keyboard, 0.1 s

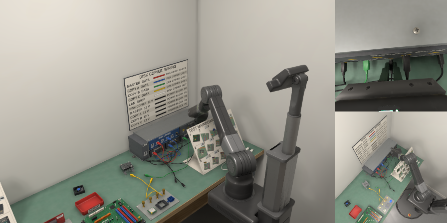R 142 1147 1919, -27 91 31, 76 1 65, 10. Base. Camera 1189, -2 44 90, 100 4 0

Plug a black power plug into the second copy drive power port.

> a2 w2 x10
